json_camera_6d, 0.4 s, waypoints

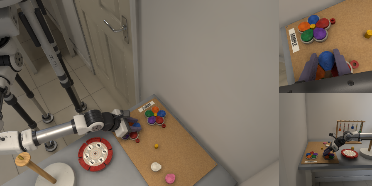R -14 143 925, 69 18 70, 37 74 -56, 35. Base. Camera 867, -2 -59 -81
{"arm": {"position": [-0.014, 0.143, 0.925], "rotation": [0.616, -0.651, -0.443, 0.374, 0.737, -0.563], "gripper": 0.035}, "base": [0.000, 0.000, 0.000]}

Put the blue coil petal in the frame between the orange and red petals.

{"arm": {"position": [-0.015, 0.146, 0.929], "rotation": [0.616, -0.651, -0.443, 0.373, 0.737, -0.563], "gripper": 0.030}, "base": [0.000, 0.000, 0.000]}
